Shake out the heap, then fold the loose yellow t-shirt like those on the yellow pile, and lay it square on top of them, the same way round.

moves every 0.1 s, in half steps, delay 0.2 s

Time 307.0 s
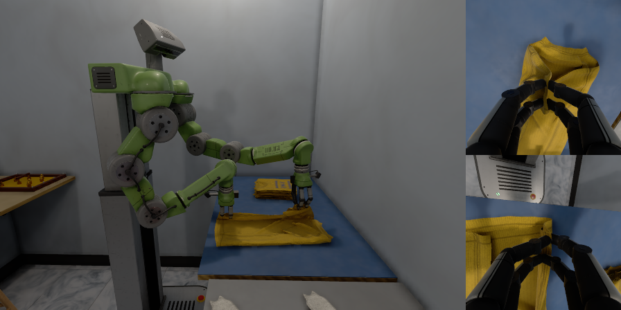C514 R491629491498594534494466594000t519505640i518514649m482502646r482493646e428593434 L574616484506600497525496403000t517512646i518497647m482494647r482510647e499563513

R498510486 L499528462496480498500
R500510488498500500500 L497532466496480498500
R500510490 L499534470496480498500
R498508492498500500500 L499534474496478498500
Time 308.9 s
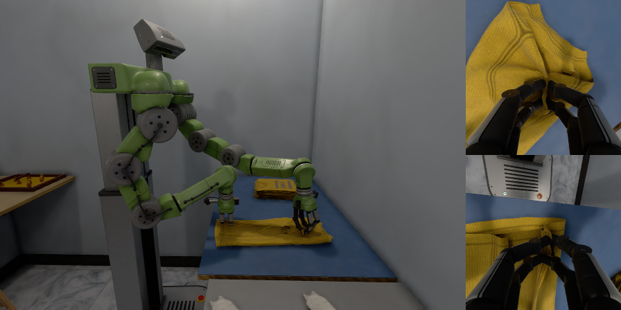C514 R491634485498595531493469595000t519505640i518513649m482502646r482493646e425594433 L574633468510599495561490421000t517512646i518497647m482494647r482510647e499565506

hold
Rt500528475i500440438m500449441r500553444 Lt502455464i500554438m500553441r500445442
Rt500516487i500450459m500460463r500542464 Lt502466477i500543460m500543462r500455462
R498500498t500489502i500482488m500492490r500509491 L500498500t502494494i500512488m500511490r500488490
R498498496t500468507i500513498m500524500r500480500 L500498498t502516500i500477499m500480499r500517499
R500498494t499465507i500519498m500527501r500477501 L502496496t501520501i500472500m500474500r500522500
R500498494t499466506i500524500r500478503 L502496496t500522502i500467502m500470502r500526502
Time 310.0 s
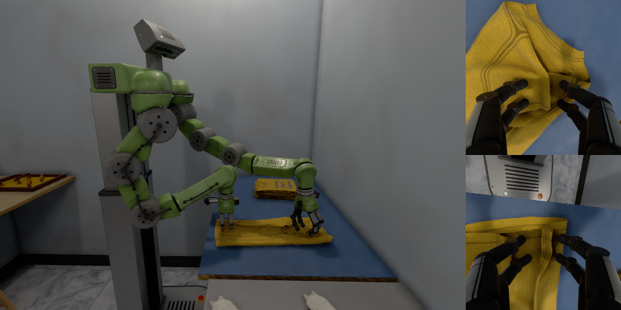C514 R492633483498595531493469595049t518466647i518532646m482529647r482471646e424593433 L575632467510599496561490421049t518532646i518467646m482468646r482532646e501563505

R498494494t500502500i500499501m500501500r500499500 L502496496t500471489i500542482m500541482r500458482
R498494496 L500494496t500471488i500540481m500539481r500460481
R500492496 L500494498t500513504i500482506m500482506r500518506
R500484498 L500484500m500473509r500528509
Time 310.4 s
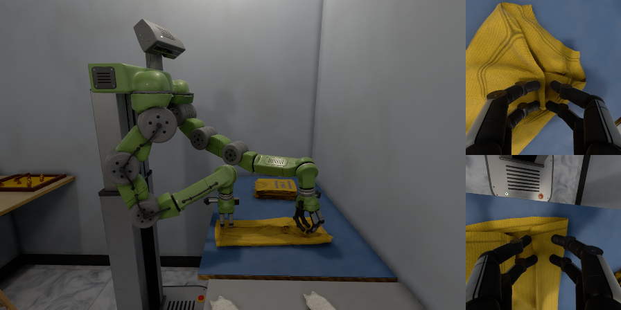C514 R492632481498595531493469595037t518472646i518525646m482524646r482476645e424593433 L576632465510599496561491421000t518509639i518499636m482493638r482506638e502561504

R500476498i500502500 L498474502m500468509r500533508
R504462498 L498462504m500486503r500515503
R508452496500498500500 L498454506500498502500m500498500r500502500
R516456493496488498500 L498458510498490502500m500504499r500496499
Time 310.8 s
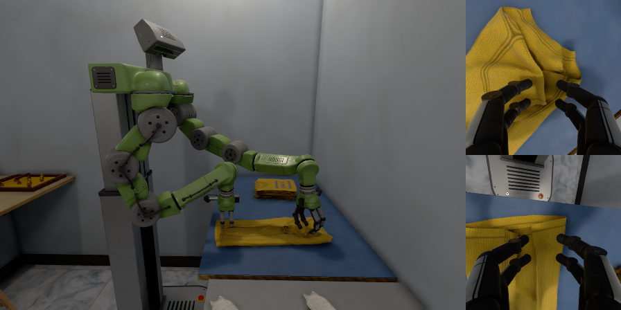C514 R492627480498595531493469595043t518470646i518530647m482529646r482470646e425591434 L576627465510599495561490421042t518529647i518471647m482465648r482534647e502560504

R520468489492480496500 L498468514498484504500m500504499
R514482492 L496484512498488504500
R504494498498494498500 Lr500499500
L498498502500498500500
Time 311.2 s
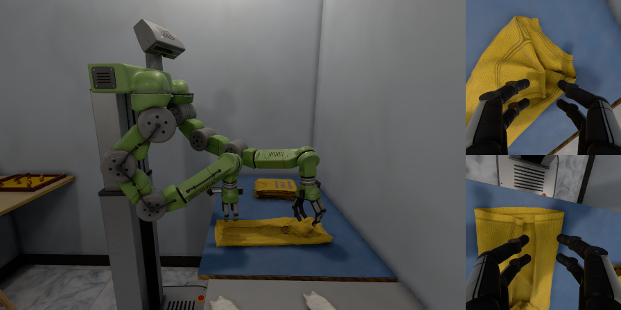C514 R496620478497596528484472595044t518470646i518530647m482529646r482470646e430588436 L576621467508600495567490427044t518530647i518470647m482469647r482531646e502559505

R498500502500500500500
hold
hold
R516492493494488496500 L497492516498492502500
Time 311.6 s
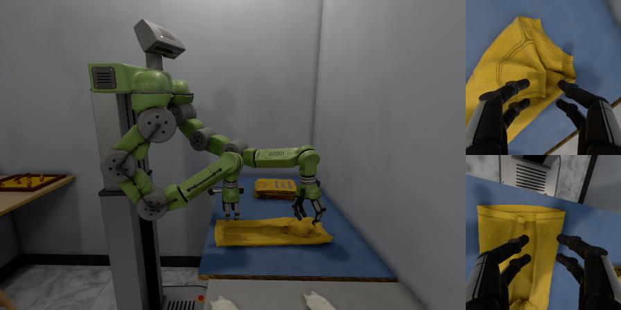C514 R496620478497596528483472595044t518470646i518530647m482529646r482470646e430588436 L576621467508600495568491427044t518530647i518470647m482470647r482530647e502559505

R535484483490476494500 L495484530498482504500
R547482480490472492500 L497482540498476504500
R551486478490472492500 L497486542496476504500
R553488478490472492500 L497488544496476504500
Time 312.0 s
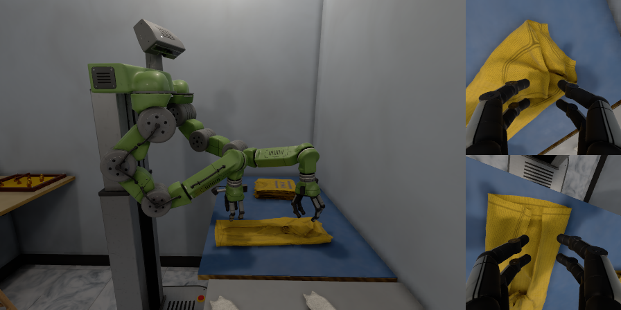C514 R502618475497597523470477593044t518470646i518530647m482529646r482470646e435584438 L576618472507600494576491435044t518530647i518470647m482470647r482530647e502561508

R553490480490472492500 L497492542498476506500
R553492482490472492500 L499494538498476506500
R551496484490472494500 L499496534498476506500
R548498488492472494500 L499496532498480504500
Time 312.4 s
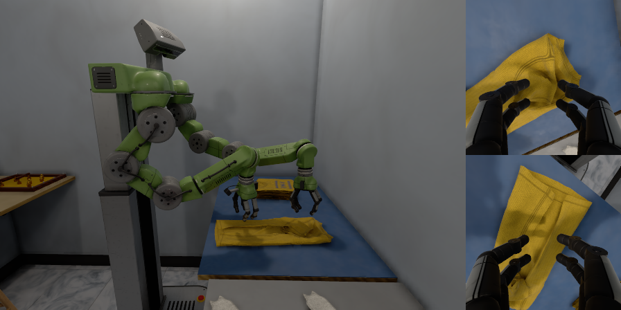C514 R514616470498599516450485585044t518470646i518530647m482529646r482470646e445580441 L576617480505600493586492450044t518530647i518470647m482470647r482530647e501563513

R548498490496472494500 L499498530498482504500
R550498490498470494500 L499500530500482504500
R550498490498470494500 L499500530500482504500
R550498492496470492500 L499498530500482504500
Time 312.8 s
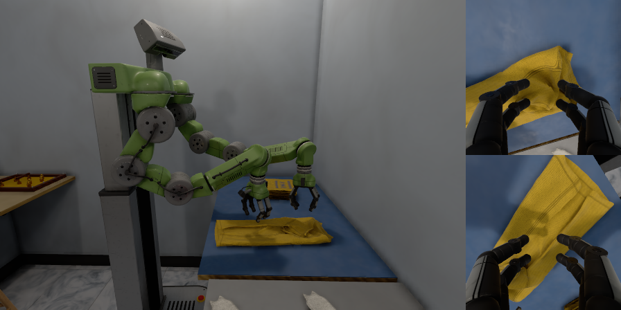C514 R525616467498599512432490573044t518470646i518530647m482529646r482470646e454577443 L576616487503600492593494463044t518530647i518470647m482470647r482530647e502564516

R552498494496470492500 L499498528500484504500
R552498494498470494500 L499496526500484502500
R554496494498472494500 L499498524500484502500
R556498496496472494500 L501498522500482504500
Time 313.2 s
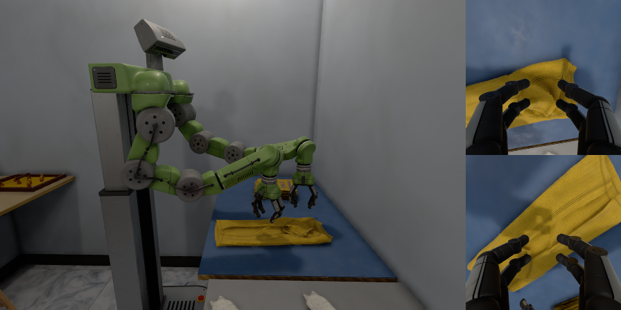C514 R537616466500599510417494556044t518470646i518530647m482529646r482470646e464574444 L577616493501600492597497475044t518530647i518470647m482470647r482530647e502564519

R558498498496470494500 L501498520500482504500
R558498498498470494500 L502498514500482504500
R560498496498470494500 L500500510500484504500
R566500498500470496500 L500500508500486504500
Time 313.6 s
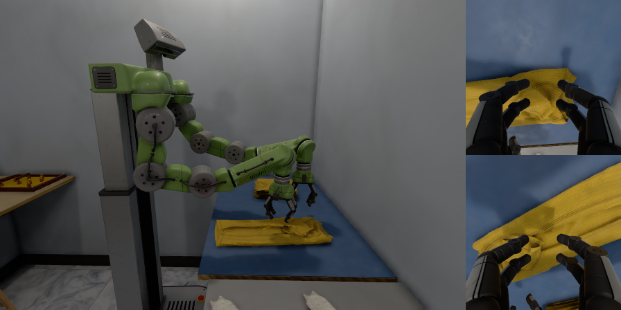C514 R549616465501600508407498537044t518470646i518530647m482529646r482470646e474571446 L577616497500600492599499488044t518530647i518470647m482470647r482530647e503564521

R570502500500472500500 L500502506500490504500
R574504502500472504500 L502504504500492504500
R574506502500472504500 L502506504500492504500
R568506504502476502500 L500506504500492504500
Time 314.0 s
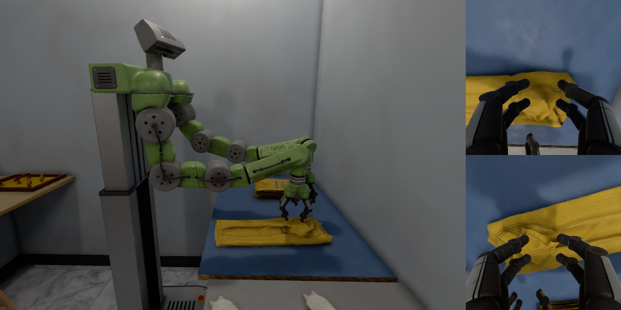C514 R564617464498600508401497516044t518470646i518530647m482529646r482470646e490565447 L578617498497600492600502497044t518530647i518470647m482470647r482530647e505563521

R558504504502480500500 L500504502500494502500
R542502503500484500500 L498504502500496502500
R528500503500490498500 L498502502500496502500
R512500502500496498500
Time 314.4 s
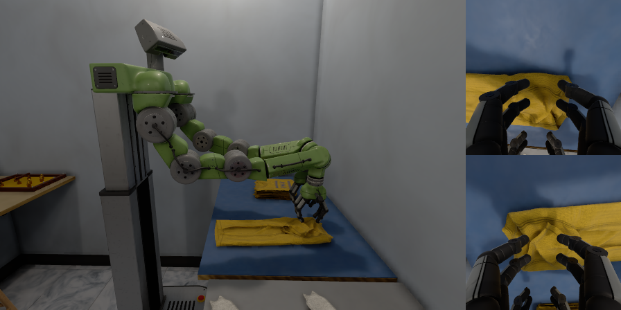C514 R577619465494599508400494500044t518470646i518530647m482529646r482470646e504557449 L578619498495600491600505501044t518530647i518470647m482470647r482530647e506562521

hold
hold
hold
R498498500
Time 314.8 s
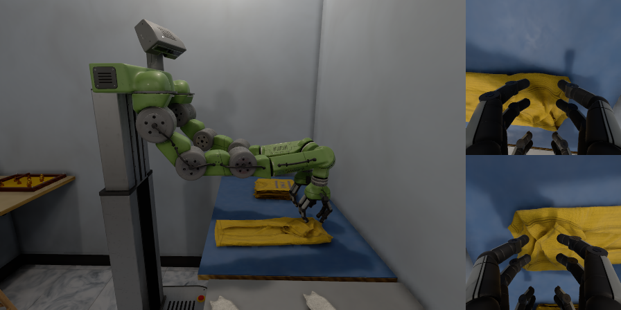C514 R579619465495600508400495498044t518470646i518530647m482529646r482470646e506556449 L579619498495599491600505502044t518530647i518470647m482470647r482530647e506561521

B501500500
B507498500
B518495500
B529493500
B534491500
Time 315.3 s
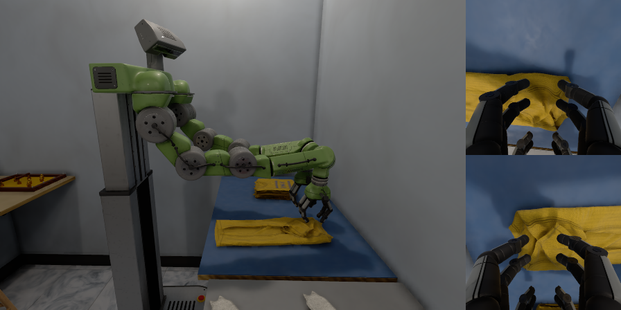C514 R581618465495600508400495498044t518470646i518530647m482529646r482470646e509556448 L580618498495599491600505502044t518530647i518470647m482470647r482530647e510561521

B533491500
B526493500
B514497500
hold
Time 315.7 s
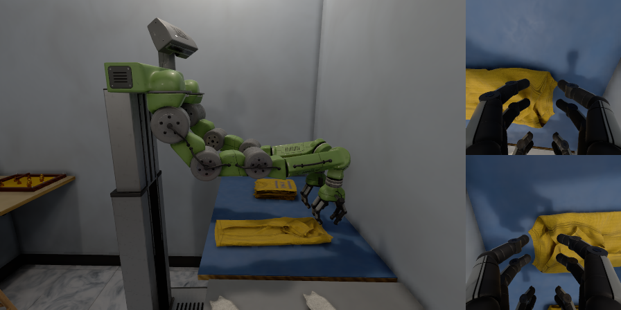C514 R596620461494599508400494498044t518470646i518530647m482529646r482470646e523556445 L595620494494599491600506502044t518530647i518470647m482470647r482530647e523561517

hold
hold
hold
hold
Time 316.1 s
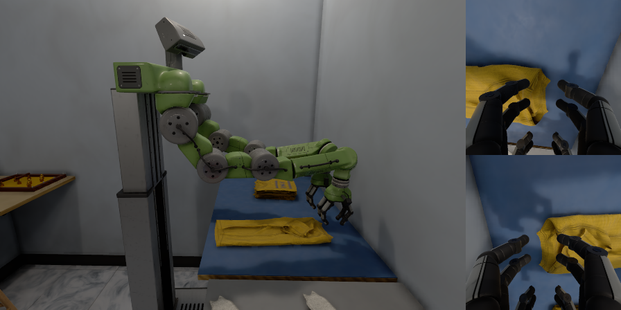C514 R596618461495600508400495498044t518470646i518530647m482529646r482470646e522556445 L595618494495600491600505502044t518530647i518470647m482470647r482530647e523562517

hold
hold
hold
hold
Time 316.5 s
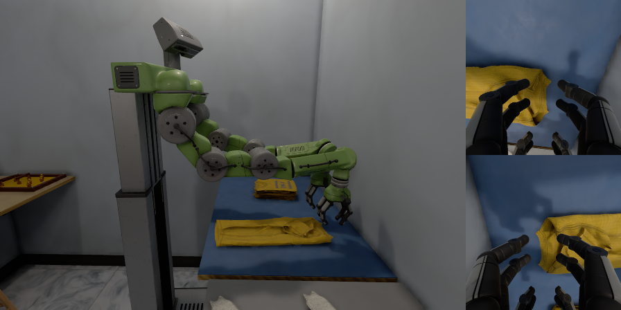C514 R597619461494600508400494498044t518470646i518530647m482529646r482470646e523556445 L597620494495599491600506502044t518530647i518470647m482470647r482530647e524561517

hold
R496502500t500496500i500504500m500505500r500496500 L496502500t500504500i500496500m500496500r500504500
R496506498500500502500t500491500i500509500m500510500r500491500 L496506498500500502500t500509500i500491500m500491500r500509500
R492510496m500509500 L492510494
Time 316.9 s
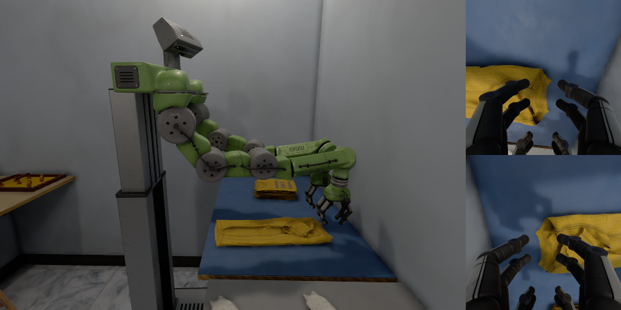C514 R597619461495600508400495498044t518470646i518530647m482529646r482470646e523556445 L596619494495599491600505502044t518530647i518470647m482470647r482530647e524561517

R490512496500500502500 L490512494502500502500
R486516496498500504500 L488514494502500504500
R486518494498500504500 L488516494
R488522496498500504500 L490520494500502504500
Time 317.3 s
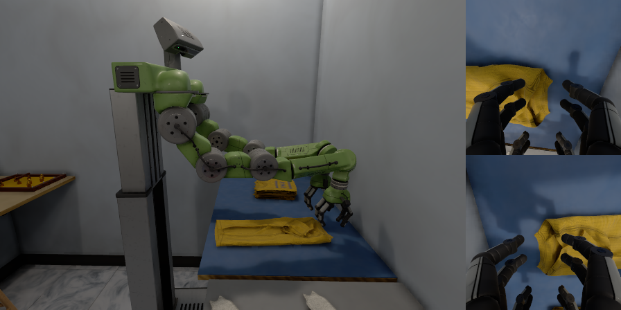C514 R596621460493599508400493498060t518461646i518538647m482538646r482462646e523557445 L595622493493599492600507502061t518539647i518462647m482462647r482538647e524561516

R490522498500502504500 L490522496502502504500
R492522500500502504500 L494520498
R492522498 L492522498500500502500
R494522498 L492522500
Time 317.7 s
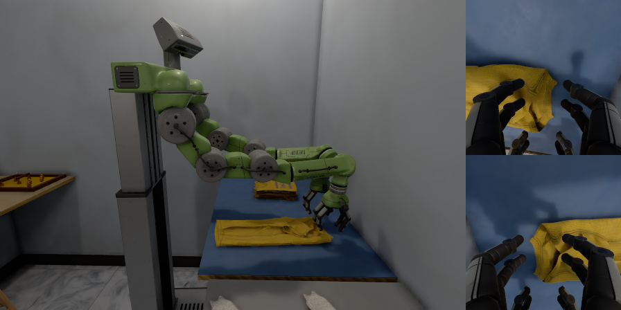C514 R593626459490599507401490499061t518461646i518538647m482539646r482462646e523558445 L593626492490599493599510502061t518539647i518461647m482461646r482539647e524561515

R494522500500500500500 L492522502
R494520500500500502500 L494520502500500500500
R496516500 L496516500500500502500
R496512500 L496512500
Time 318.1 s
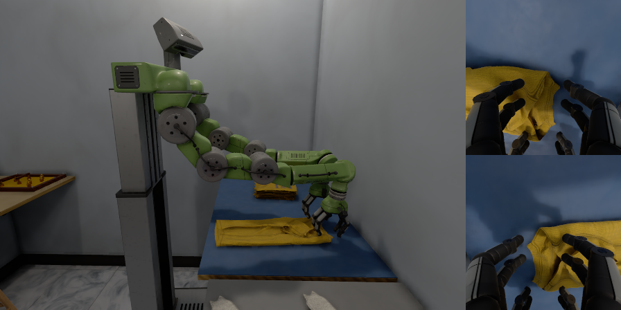C514 R593631459489599507401489499061t518461646i518538647m482539646r482462646e524560445 L592631492489599493599511502061t518539647i518461647m482461646r482539647e524562515

R498508500 L496508500
hold
hold
hold
